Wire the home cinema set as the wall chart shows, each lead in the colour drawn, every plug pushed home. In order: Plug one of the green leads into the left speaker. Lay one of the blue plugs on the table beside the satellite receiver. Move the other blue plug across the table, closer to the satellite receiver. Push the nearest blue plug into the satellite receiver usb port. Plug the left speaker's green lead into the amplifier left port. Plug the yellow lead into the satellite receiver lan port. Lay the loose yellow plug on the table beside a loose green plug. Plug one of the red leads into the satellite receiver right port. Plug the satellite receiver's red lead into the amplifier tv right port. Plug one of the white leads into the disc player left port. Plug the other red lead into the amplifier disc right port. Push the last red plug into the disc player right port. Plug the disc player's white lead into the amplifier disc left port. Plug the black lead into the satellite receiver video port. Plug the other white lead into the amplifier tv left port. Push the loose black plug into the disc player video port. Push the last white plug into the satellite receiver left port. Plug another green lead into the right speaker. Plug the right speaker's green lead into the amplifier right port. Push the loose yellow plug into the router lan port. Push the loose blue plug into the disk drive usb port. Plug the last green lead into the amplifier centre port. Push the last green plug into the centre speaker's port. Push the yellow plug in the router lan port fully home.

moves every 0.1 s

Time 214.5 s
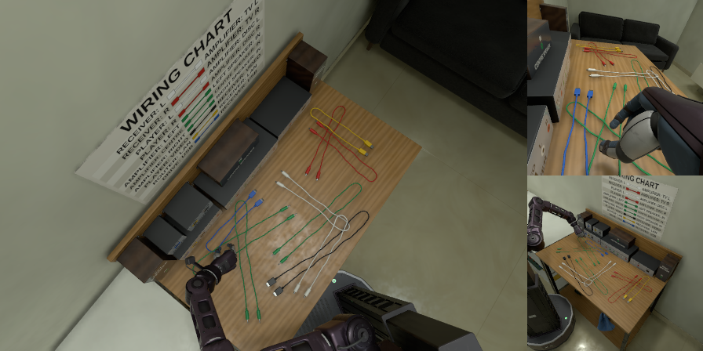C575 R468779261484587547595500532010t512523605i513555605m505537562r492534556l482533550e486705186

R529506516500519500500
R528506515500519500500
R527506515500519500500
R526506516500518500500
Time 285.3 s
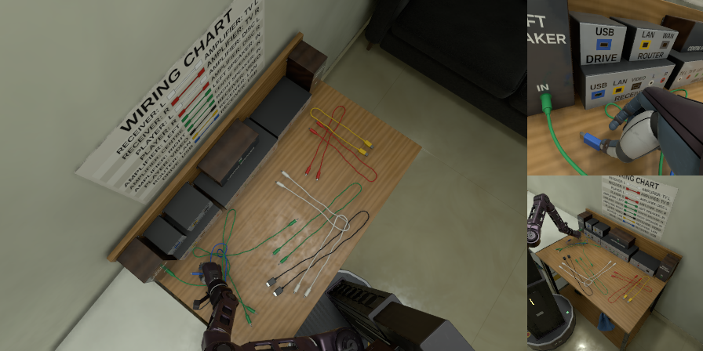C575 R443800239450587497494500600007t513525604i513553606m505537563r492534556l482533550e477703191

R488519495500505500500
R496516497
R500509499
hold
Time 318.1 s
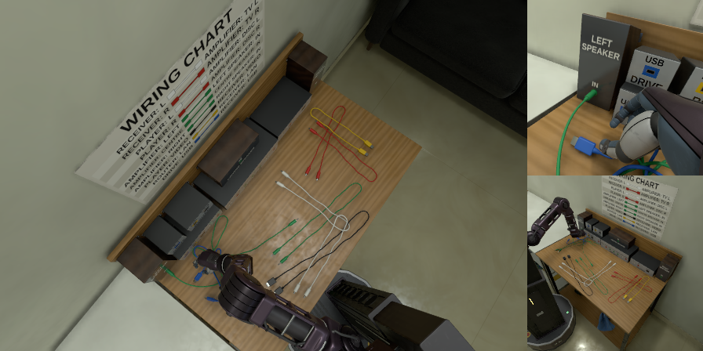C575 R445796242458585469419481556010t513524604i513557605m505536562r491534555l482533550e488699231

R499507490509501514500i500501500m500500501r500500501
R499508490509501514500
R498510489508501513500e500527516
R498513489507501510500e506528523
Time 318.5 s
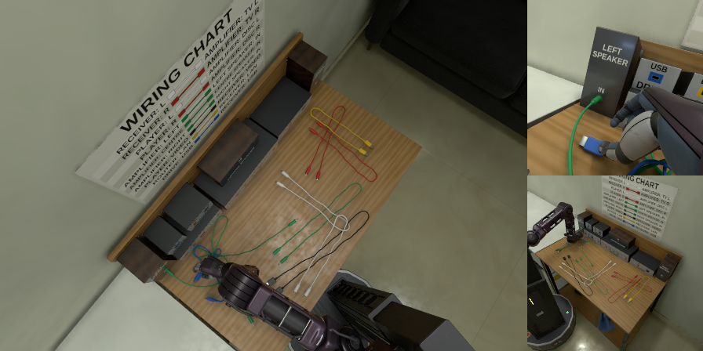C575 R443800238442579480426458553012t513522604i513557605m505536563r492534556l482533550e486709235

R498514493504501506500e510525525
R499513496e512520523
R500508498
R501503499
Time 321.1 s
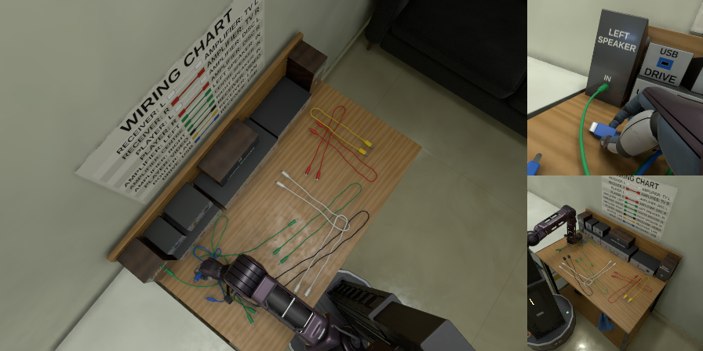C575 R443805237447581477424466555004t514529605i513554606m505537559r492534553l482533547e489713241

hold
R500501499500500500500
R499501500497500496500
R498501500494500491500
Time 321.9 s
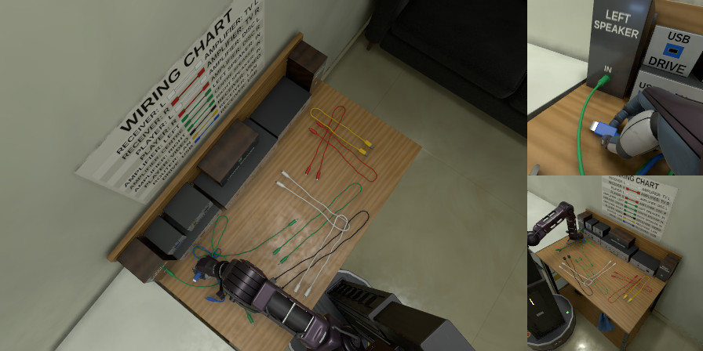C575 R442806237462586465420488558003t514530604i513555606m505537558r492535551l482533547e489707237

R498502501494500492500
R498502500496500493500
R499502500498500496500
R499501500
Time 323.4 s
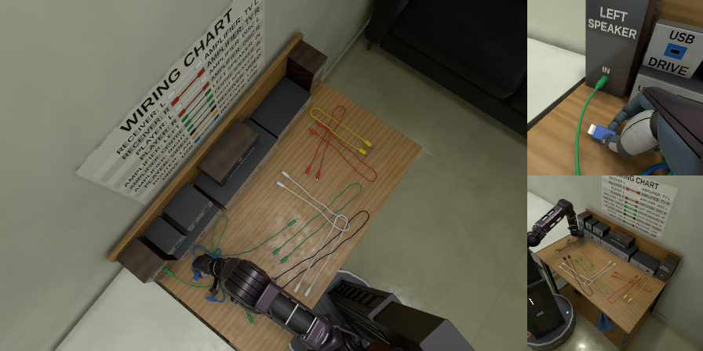C575 R441802238471587459419500559000t513531604i513550605m505537554r492535548l482535544e491702237

R501486499t501504499i500497499r499501499
R501491499m500500501r500500501l501499501
hold
Ri501496499m500500502
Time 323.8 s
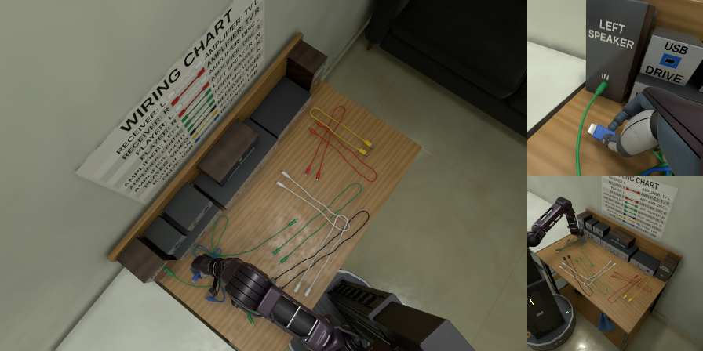C575 R442799238471587460419500559000t513531604i513551605m505537555r492535549l482534545e492698236

hold
R500499499t501506498i501494498
R501495499500505500500t501507498i501493498
R501492500500510500500m500500499r499500499l500500499
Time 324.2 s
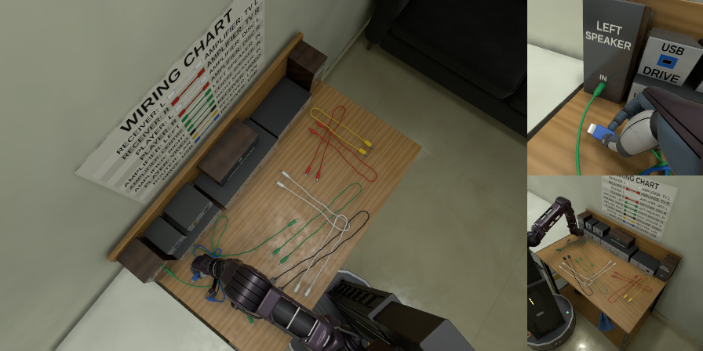C575 R442797238469587461422500563000t514531604i514550605m505537556r492535549l482534545e491698235

R502492500500514500500t501508498
R502493500500516500500m500500498r500501499l500501499
R503495500500518500500r500501499
R503496500500518500500e492496481
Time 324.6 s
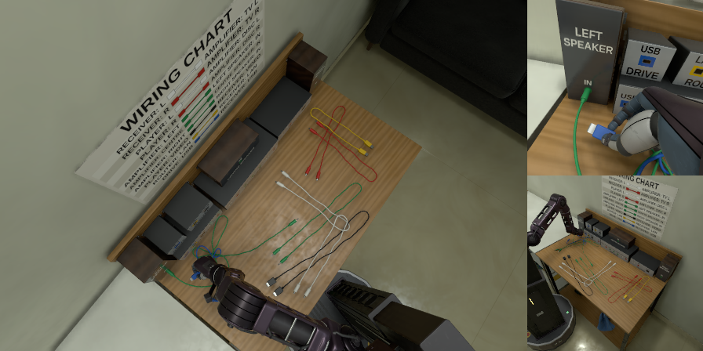C575 R442795238460586470440500580000t514532604i514550605m506537554r492536548l482535544e488694226

R502496501500518500500e493497482
R503496501500518500500e493498479
R503497501501518500500e492499476
R503497501501518500500
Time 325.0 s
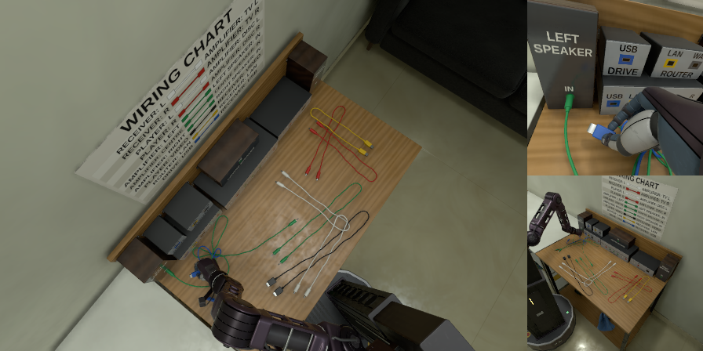C575 R443794240453586482463500593000t514532604i514550605m506537554r491536548l482535544e485693217

R503498501500517500500
R503499502500518500500
R503500502500518500500
R503500501500518500500e493505474
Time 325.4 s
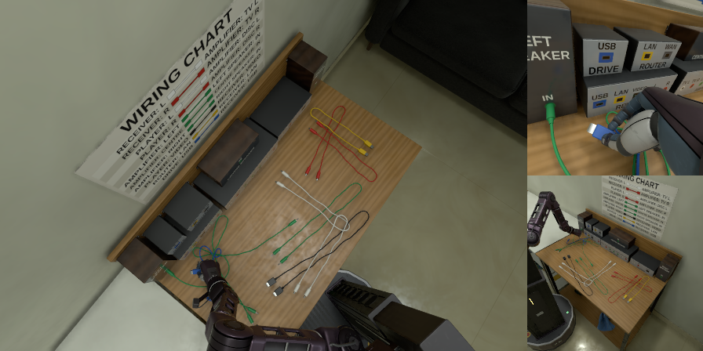C575 R444794241450586495489500599000t514532604i514550605m506537554r491536548l482535544e482694206

R503501501500518500500
R502501501500518499500
R502502502501518499500e494513464
R502502502501517500500t502509497i501493498
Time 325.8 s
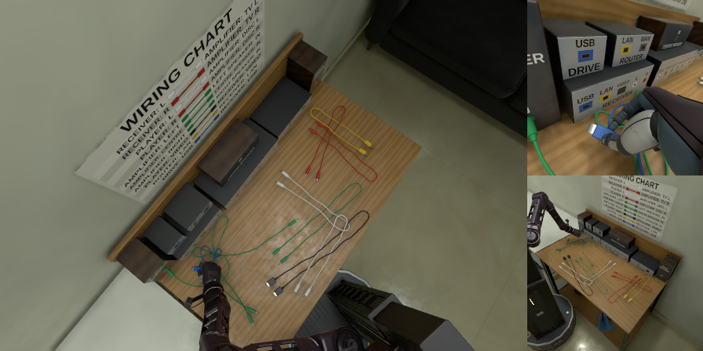C575 R445795242451587508516500599000t514532604i514550605m506537554r491536548l482535544e479697192

R502502502500516500500t501508497i500494498e495525455
R505501506501516499500e498550429
R500501502500514500500t501509496i501492497e507582414
R495502496499514502500t502511496i502490497m500500499l500500499
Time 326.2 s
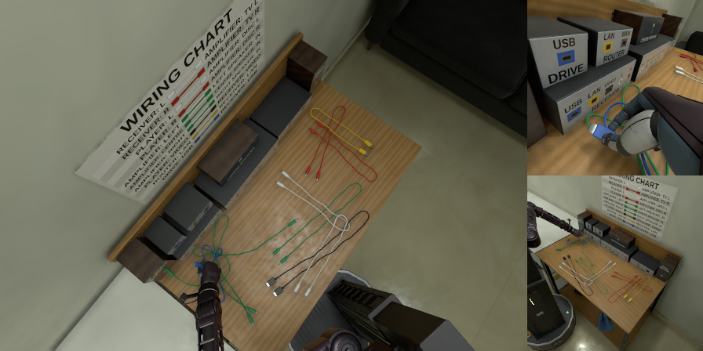C575 R444795244453586518537500593000t514532604i513550605m506537554r491536548l482535543e479718165

R497504497499516501500t502513495i502488496r500500499
R499504503500518499500t502515494i502487495
R496503507501516499500t502517493i502485494
R491503510501509500500t502518493
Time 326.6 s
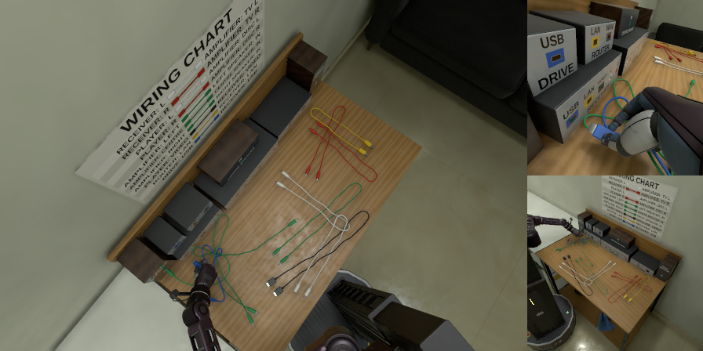C575 R442797245459587529558500582000t514532604i513549605m506537553r492536547l482535543e483741157

R489503511500503500500
R494502507t502514495i502490497
R499500502t501508497i500495499
Ri501495499
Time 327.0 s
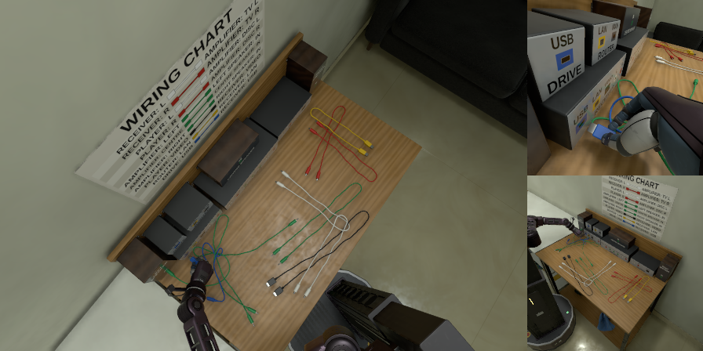C575 R440798248460587529559500581000t514532604i513551605m506537553r492536547l482535543e481743161

Ri501494498
hold
hold
hold
hold
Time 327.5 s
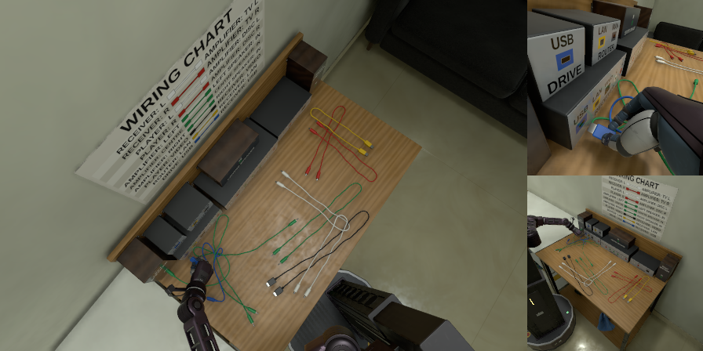C575 R440798248460587529559500581000t514532604i513551605m506537553r492536547l482535543e481743161

R501499501496500504500
R501499503491500506500
R502499503489500507500
R502499503489500507500
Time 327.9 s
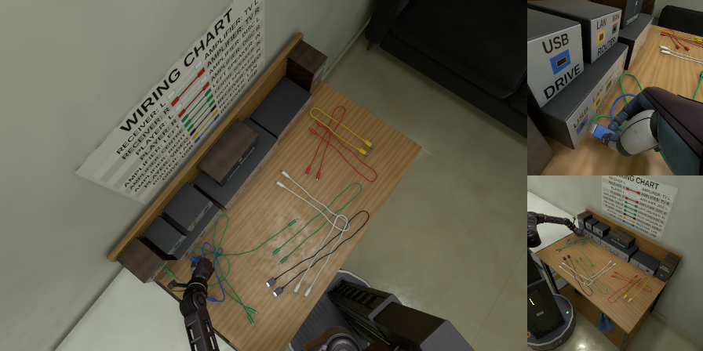C575 R439798249453586520558512580000t514532604i513551605m506537553r492536547l482535543e478736164

R501499502489500507500
R501499502489500507500
R501499503489499507500
R501499503490499508500
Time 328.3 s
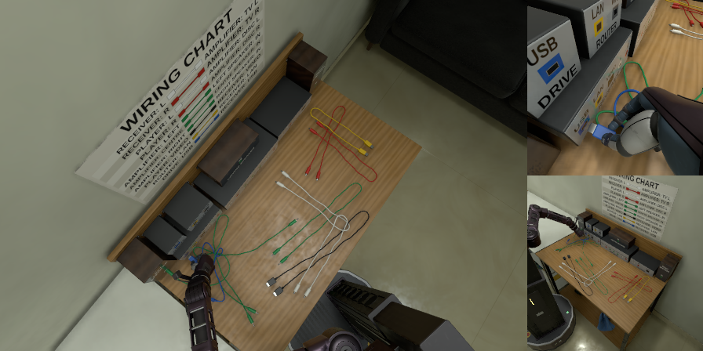C575 R439798249444583506555531577000t514532604i513551605m506537553r492536547l482535543e475723173

R501499503490500508500
R501499502490500507500
R500499502493500504500
R499499502
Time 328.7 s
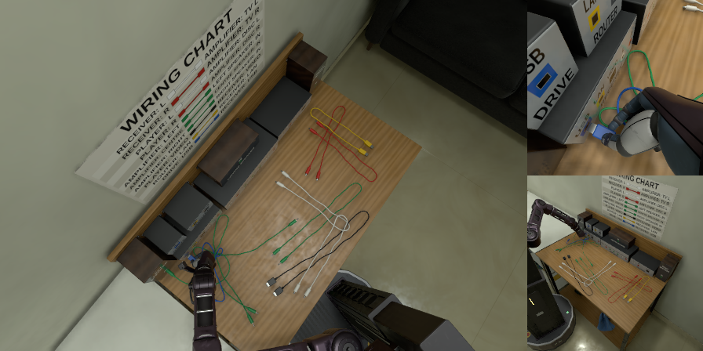C575 R439798250437577495552546572000t514532604i513551605m506537553r492536547l482535543e474714183

R498499502500501499500
R498499502500502499500
R497499502499503499500
R497499502499503499500t502509497i501493498m500500501l500500501
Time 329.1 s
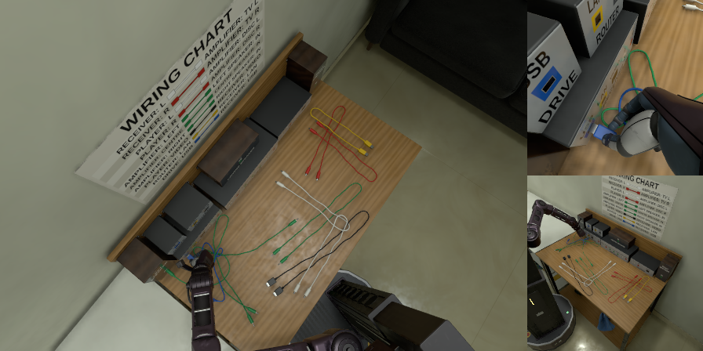C575 R437798251438578496554546570000t513532604i513551605m506537553r492536547l482535543e474716183

Rt503511496i501491497
Rt504512495i502490496
Rt504514495i502488496m500500499
Rt504516493i502487495l500500499
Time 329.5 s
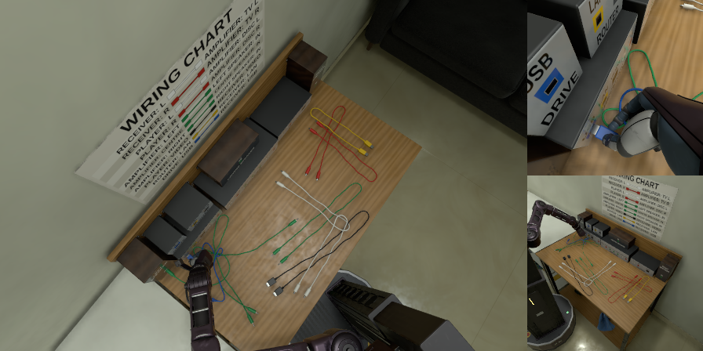C575 R437798251438579497555546569000t513532604i513550605m506537553r492536547l481535543e474716183

Rt504518493i502486495
R501499499
R503499498t505518492
R503500498501496500500
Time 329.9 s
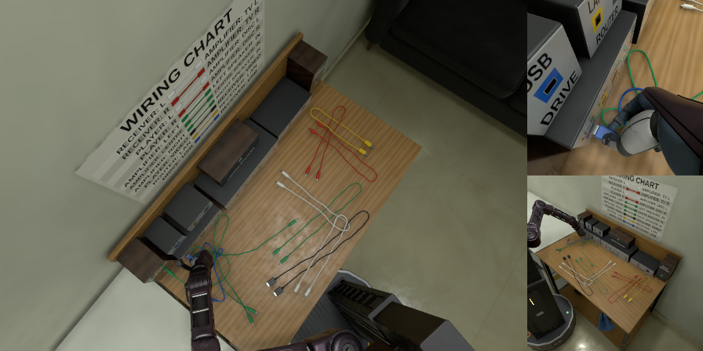C575 R437798251438579497555546569000t513532604i513550605m506537552r492536547l481535542e474716183

R502500499501493499500t503513495i501491497
Rt502508497i501495499
hold
R501499499m500500501l501500501
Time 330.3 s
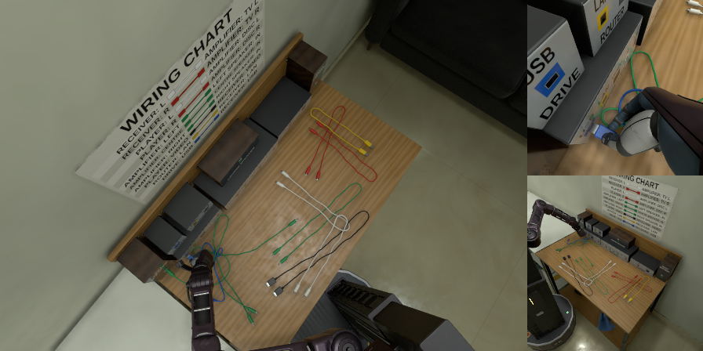C575 R438798251439579494551545573000t514532604i513551605m506537552r492536547l481535542e474715184

hold
hold
hold
hold
R500499500500499501500
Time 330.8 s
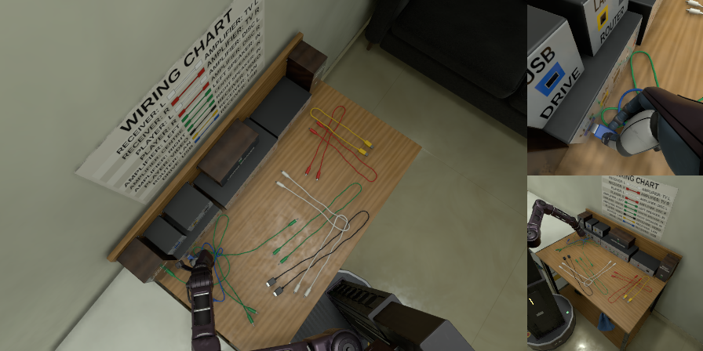C575 R437798251439579494551545573000t514533604i513551606m506537553r492536547l482535543e474715184

R499499500
R499499501500500500500
R498499502
hold
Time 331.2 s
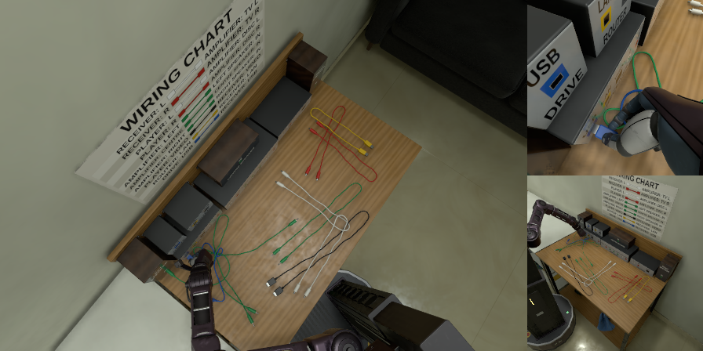C575 R437798251439579493551545573000t514533604i513551606m506537553r492536547l482535543e474715184

R499500501i501492497
R499500500t502510497i501490497
Rt503512496i502488496
Rt503514495i502487496
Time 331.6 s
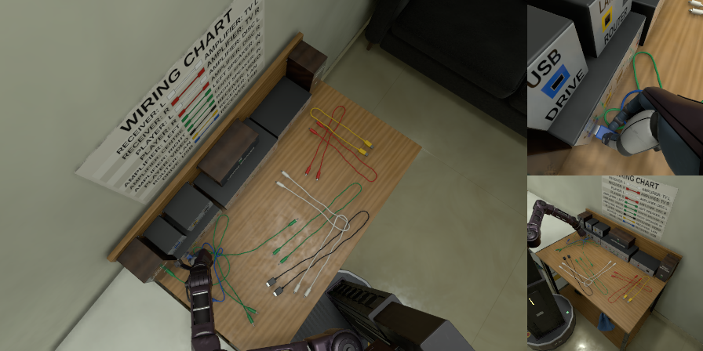C575 R437798251439579493551546573000t514533604i513551605m506537553r492536547l482535543e474716184

Rt503515494i502486495m500501499
Rt503517492i503485494
Re501490510
R500499500e503477523
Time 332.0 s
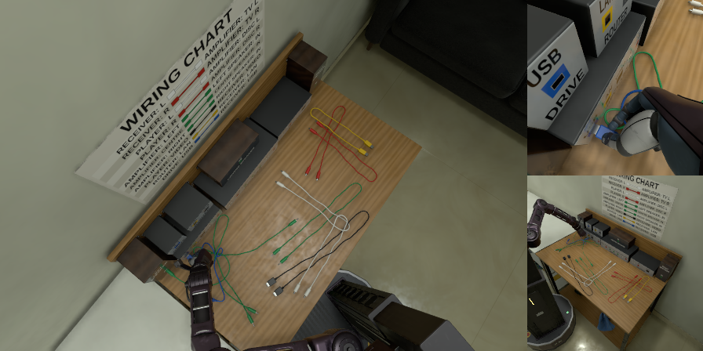C575 R437798251439579493551545573000t514533604i514550605m506538552r492536547l482535543e474714186

Rl500500499e505473530
Re505479528
Re505485524
Re504490519
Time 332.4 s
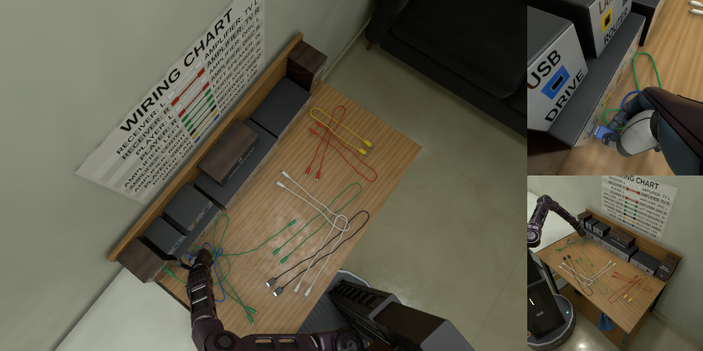C575 R437798251439579493551545573000t514532604i514550605m506538552r492536547l482535542e476704197

Re504492516
Re503494513
Re502497511
Re502497510
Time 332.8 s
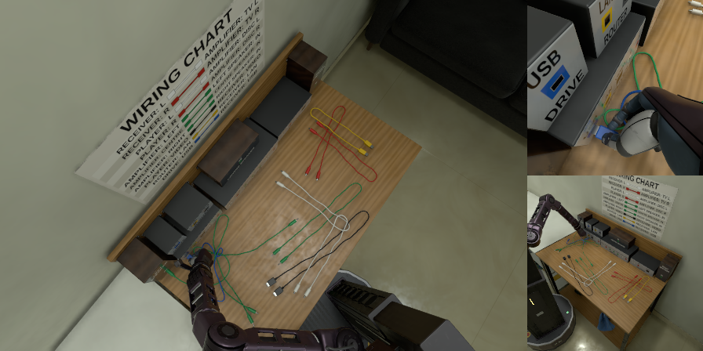C575 R437798251439579493551545573000t514532604i514550605m506538552r492536547l482535542e478701203

Re502498509
Re502498509
Re502498509
hold
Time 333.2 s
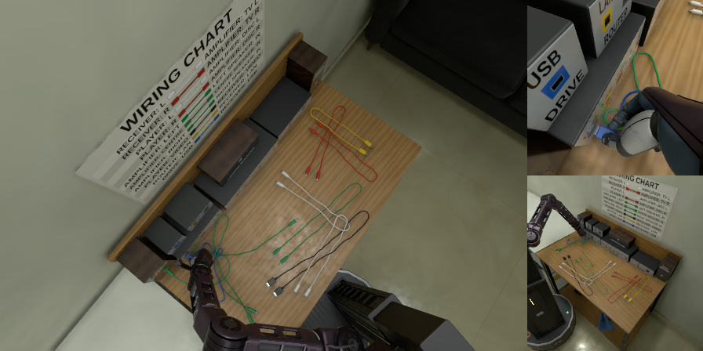C575 R437798251439579493551545573000t514532604i514550605m506538552r492536547l482535542e479700206

Re502499508
Re503498511
Re503498511
Rt504518493e503498510
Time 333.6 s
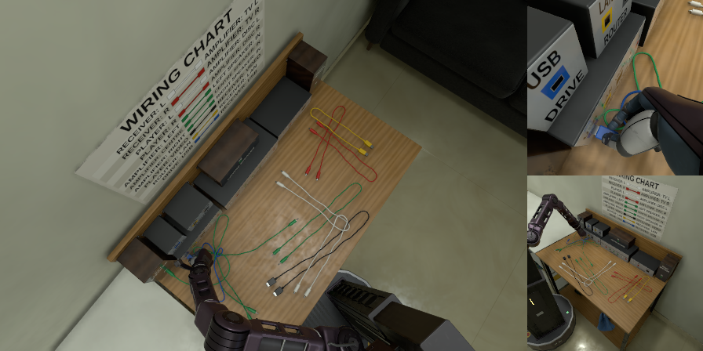C575 R437798251439579493551545573000t514532604i514550605m506538552r492536547l482535542e480698209

R501499497e503498508
R507499492e501496497
R513498488500498500500t503515493i501488496
R511498489500491500500t501510496i499493498
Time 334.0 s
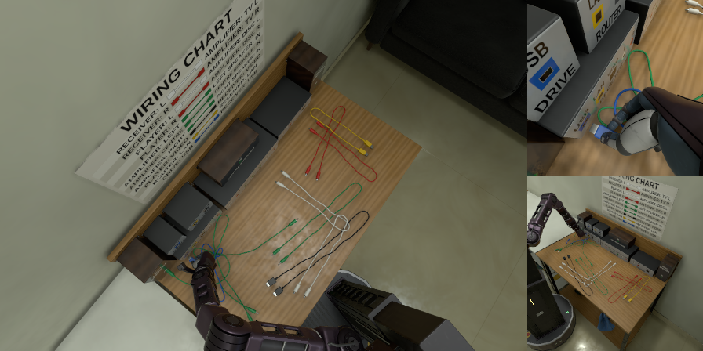C575 R440797248439579492549545574000t515532604i514550605m506538552r492536547l482535542e481697208

R506499492499485501500t501509496i500494498
R503500495498482500500t500507497i500494498
R503501496498482500500m500499501l500500501
R502501496499482500500
